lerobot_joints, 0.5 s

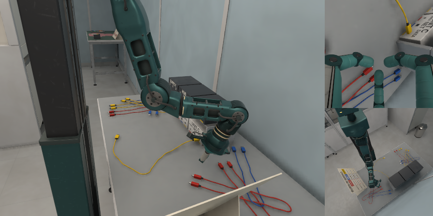R joints 18 11 78 -1 -113 -65, 396 -17 68, 12 56 -82, 75 49 44, 22, tips 0 -19 136, 17 10 136, -17 10 136. Torso joints 845. Base. Camera 62 -694 596, 18 89 -42, 98 -18 3
{"j1.pos": 18.1, "j2.pos": 10.6, "j3.pos": 78.1, "j4.pos": -1.1, "j5.pos": -112.7, "j6.pos": -64.8, "grip.pos": 15, "thumb_x.pos": 0.0, "thumb_y.pos": -19.4, "thumb_z.pos": 136.1, "index_x.pos": 16.6, "index_y.pos": 9.6, "index_z.pos": 136.1, "middle_x.pos": -16.8, "middle_y.pos": 9.7, "middle_z.pos": 136.4, "t1.pos": 845.0, "forward.pos": 0.0, "left.pos": 0.0, "turn_left.pos": 0.0}

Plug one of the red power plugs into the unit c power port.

{"j1.pos": 18.9, "j2.pos": 17.6, "j3.pos": 69.7, "j4.pos": -15.0, "j5.pos": -113.6, "j6.pos": -91.5, "grip.pos": 15, "thumb_x.pos": 0.0, "thumb_y.pos": -19.5, "thumb_z.pos": 136.0, "index_x.pos": 17.0, "index_y.pos": 9.9, "index_z.pos": 136.2, "middle_x.pos": -16.8, "middle_y.pos": 10.1, "middle_z.pos": 136.5, "t1.pos": 845.0, "forward.pos": -0.2, "left.pos": 0.0, "turn_left.pos": 0.0}
